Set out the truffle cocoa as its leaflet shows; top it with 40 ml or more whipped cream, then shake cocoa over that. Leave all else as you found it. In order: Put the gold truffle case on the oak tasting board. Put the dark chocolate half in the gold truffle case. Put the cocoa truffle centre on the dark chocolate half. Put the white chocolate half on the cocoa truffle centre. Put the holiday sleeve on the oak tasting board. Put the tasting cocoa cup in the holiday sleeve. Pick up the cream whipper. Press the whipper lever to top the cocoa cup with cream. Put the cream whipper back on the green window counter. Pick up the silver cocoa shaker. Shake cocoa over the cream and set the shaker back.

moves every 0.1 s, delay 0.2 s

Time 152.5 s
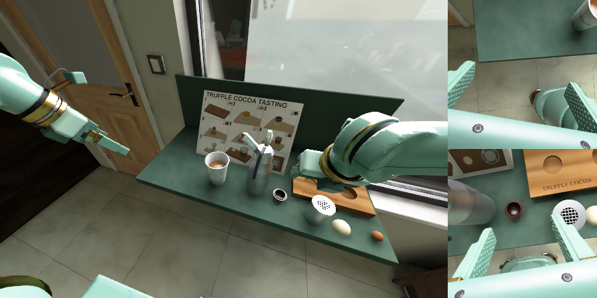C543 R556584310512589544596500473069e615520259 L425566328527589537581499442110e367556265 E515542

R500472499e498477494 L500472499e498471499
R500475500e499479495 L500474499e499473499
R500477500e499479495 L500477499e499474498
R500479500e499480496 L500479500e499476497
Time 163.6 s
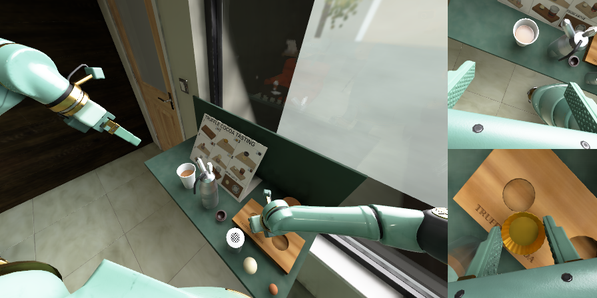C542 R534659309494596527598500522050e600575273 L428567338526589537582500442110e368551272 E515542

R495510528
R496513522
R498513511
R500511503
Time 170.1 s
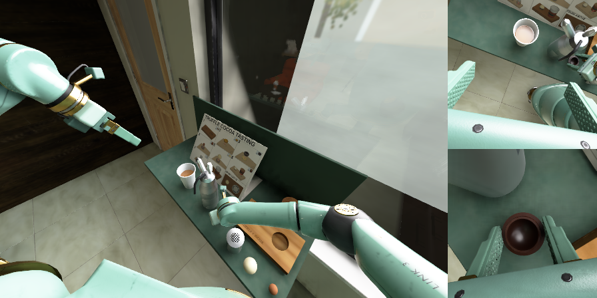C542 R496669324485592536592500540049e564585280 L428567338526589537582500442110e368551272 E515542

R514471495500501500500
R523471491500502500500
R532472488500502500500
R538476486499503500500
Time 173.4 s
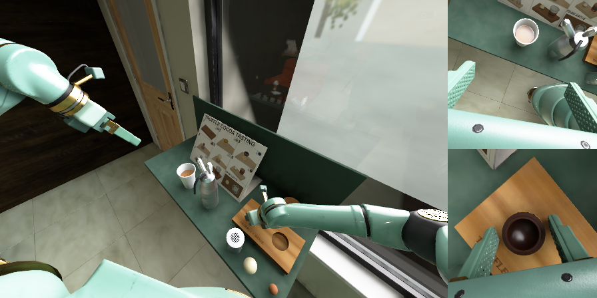C543 R532663321488592537595500532062e596577274 L427567338526589537582500442110e368551271 E515542

E424548
E421549
E442536
hold
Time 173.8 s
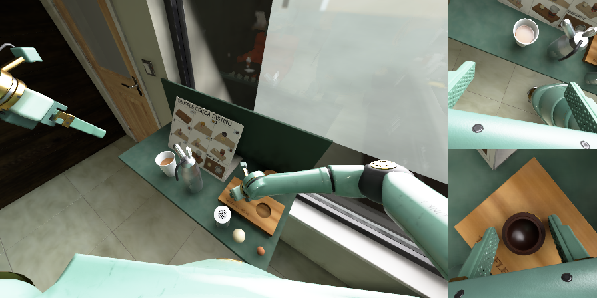C552 R507660327478592533583500555062e581574299 L402563317516589542594500465110e362547237 E500551

hold
hold
hold
hold
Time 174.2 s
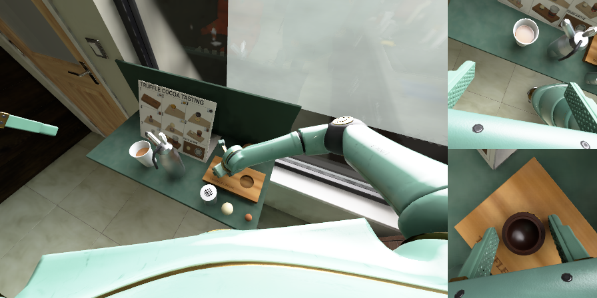C556 R496658328475592530577500564062e573572308 L392562307511589544597500476110e362546223 E494555

hold
R506486493
R512473485500499500500
R517474474499492499500
R521484464499485498500
R526493457499480497500
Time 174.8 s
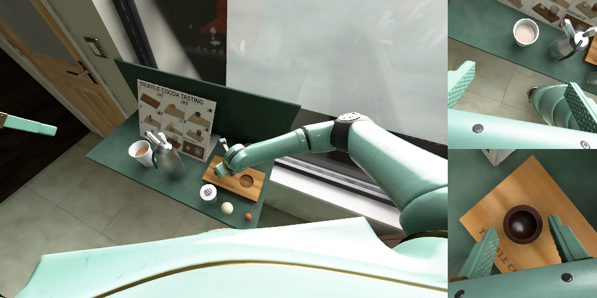C556 R499651324474592530576500566062e580568309 L392562307511589544597500476110e362546223 E494555

R528498451498477496500
R530499448497475495500
R531500448497475495500
R531500449498476496500
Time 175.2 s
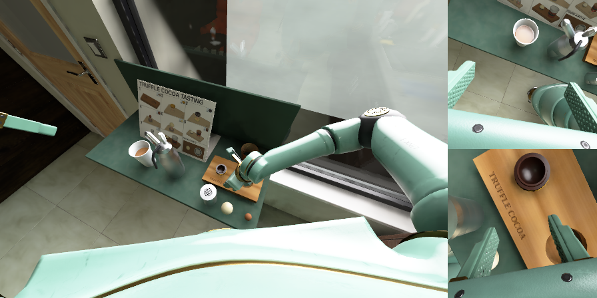C556 R510648306471594519553499585062e591564306 L392562307511589544597500476110e362546223 E494555

R530500450498477496500e521497489
R526500455498479496500e520502487
R520500465498484497500e517506486
R512500481499491498500e511505490
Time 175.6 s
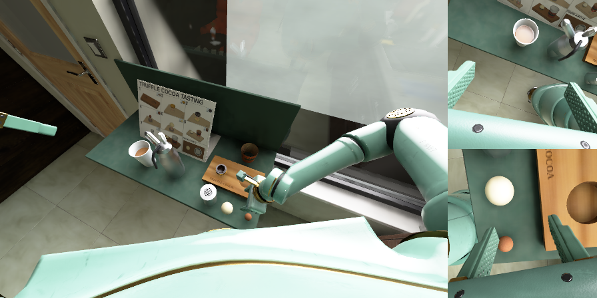C556 R523648285472596507521499598062e600563301 L392562307511589544597500476110e362546223 E494555

R505500493
hold
hold
R497512498499499500484
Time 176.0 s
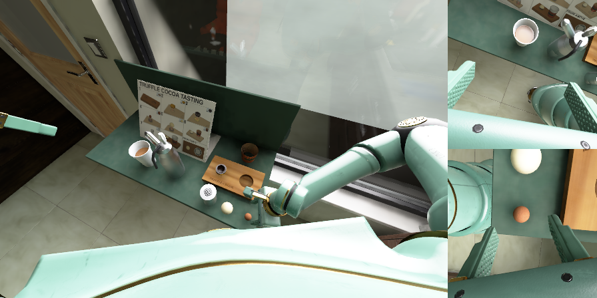C556 R527648278474596503510500600062e603564299 L392562307511589544597500476110e362546223 E494555

R494525497
R492531498
R492530500
R493525500
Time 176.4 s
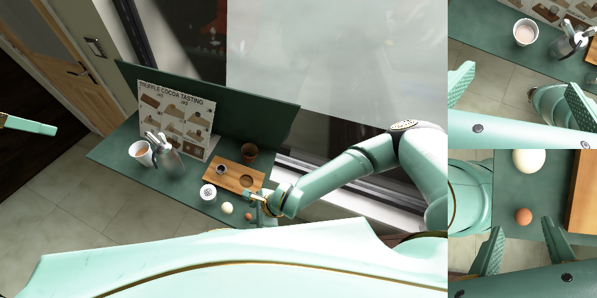C556 R526653278474597502509501600046e601567299 L392562307511589544597500476110e362546223 E494555

R495518500
R498509500
hold
hold
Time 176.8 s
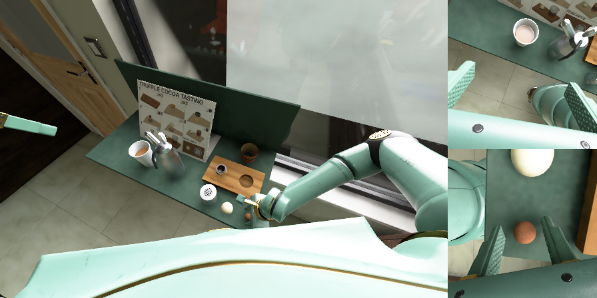C556 R523664277474597502509501600046e596574298 L392562307511589544597500476110e362546223 E494555

R500499500500500499500
hold
R499499500500500500495
R499499501
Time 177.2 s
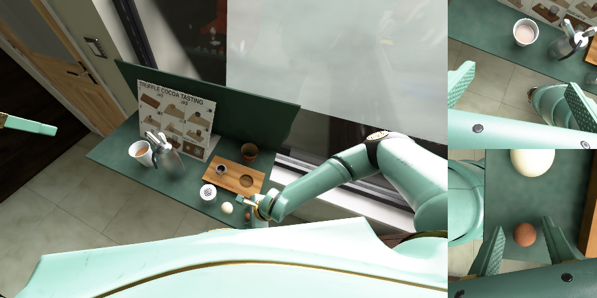C556 R523665278475597502509501600046e595575298 L392562307511589544597500476110e362546223 E494555

R500499501500500500495
hold
R500499500500500500495
hold
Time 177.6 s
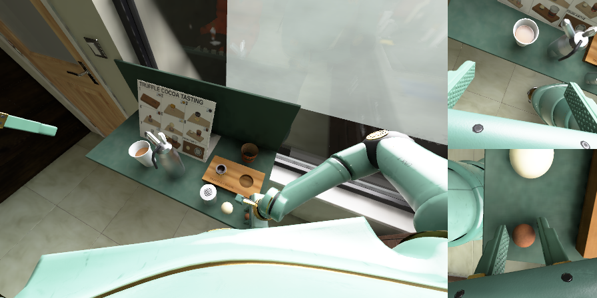C556 R523665278475597502509501600036e595574299 L392562307511589544597500476110e362546223 E494555

R500500499500500500495
R500500499
R500500499500500500495
R500500500
